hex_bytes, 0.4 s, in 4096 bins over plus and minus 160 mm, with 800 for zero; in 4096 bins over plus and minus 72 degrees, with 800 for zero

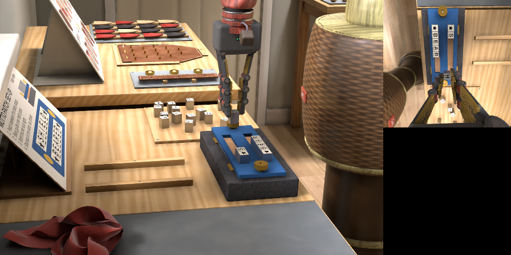R 96 441 1279, 0 100 1, -98 0 -21, 18. Camera 555, 1 36 93, 100 -1 0

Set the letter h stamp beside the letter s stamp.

B8E8AC8A18007FB829E78
